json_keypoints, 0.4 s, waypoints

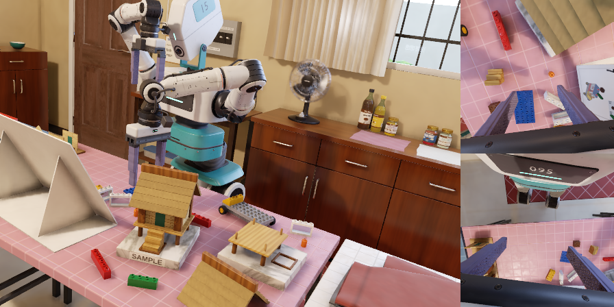R 304 15 1118, 0 0 -100, 0 100 0, 128. L 509 306 904, 0 0 -100, 100 5 0, 84. Base. Camera 1202 1174 1371, -74 -60 -31, -66 74 13
{"right": {"points": [304.3, 14.9, 1238.1, 304.3, -59.0, 1118.1, 304.2, 89.0, 1118.2]}, "left": {"points": [508.3, 305.9, 1023.5, 560.7, 308.7, 903.7, 456.4, 303.3, 903.4]}, "base": [0.0, 0.0, 0.000]}

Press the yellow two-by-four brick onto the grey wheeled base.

{"right": {"points": [304.2, 14.5, 1238.1, 304.2, -59.4, 1118.0, 304.1, 88.6, 1118.1]}, "left": {"points": [509.5, 305.2, 1023.4, 562.0, 308.0, 903.5, 457.7, 302.6, 903.2]}, "base": [0.0, 0.0, -0.095]}
